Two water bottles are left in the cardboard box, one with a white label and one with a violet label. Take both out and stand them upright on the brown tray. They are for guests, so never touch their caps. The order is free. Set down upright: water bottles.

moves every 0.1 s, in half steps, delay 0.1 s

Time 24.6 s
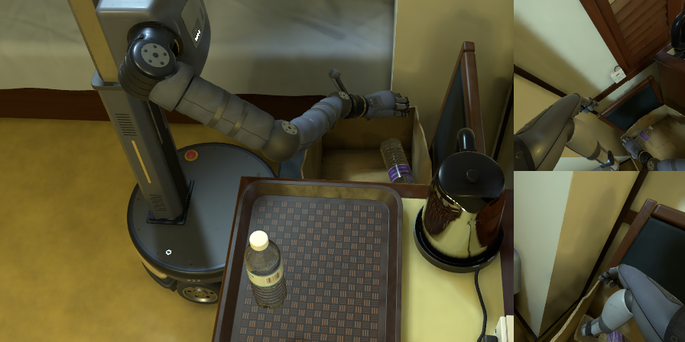C553 R550885576522592532594471517087t515495624i521597625m504598625r487598622l473598606e480807497 L538747548500600500401500514096t515512623i521394624m504394625r487393622l472396602e499720629

R506528477
hold
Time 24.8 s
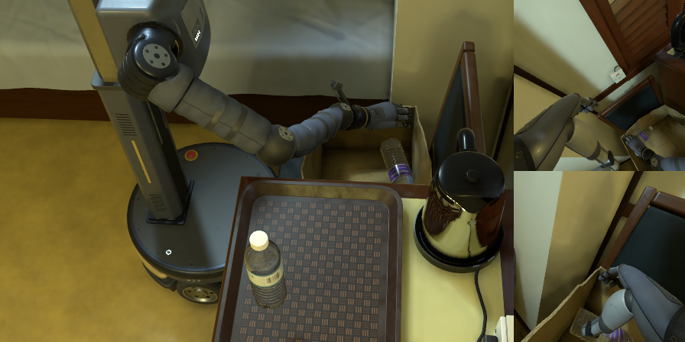C553 R551890572523592532594471516087t515495624i521597625m504598625r487598622l473598606e477811497 L538747548500600500401500514096t515512623i521394624m504394625r487393622l472396602e499720629

R501498498
hold
hold
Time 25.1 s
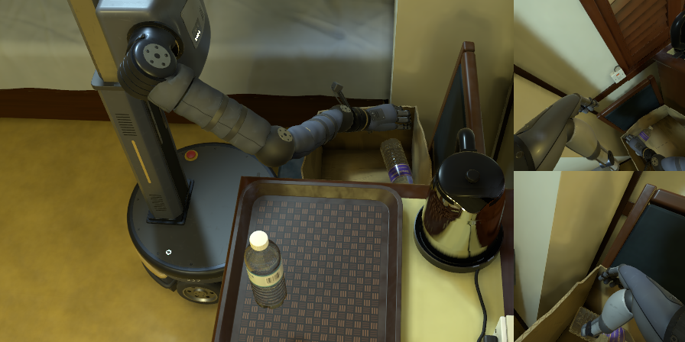C553 R551890572523592532594471516087t515495624i521597625m504598625r487598622l473598606e476812497 L538747548500600500401500514096t515512623i521394624m504394625r487393622l472396602e499720629

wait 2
R503498500
hold
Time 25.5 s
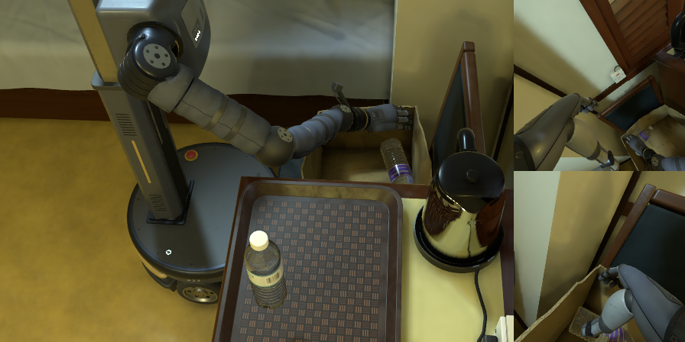C553 R551890571523592532594471516087t515495624i521597625m504598625r487598622l473598606e476812496 L538747548500600500401500514096t515512623i521394624m504394625r487393622l472396602e499720629

R500500500
hold
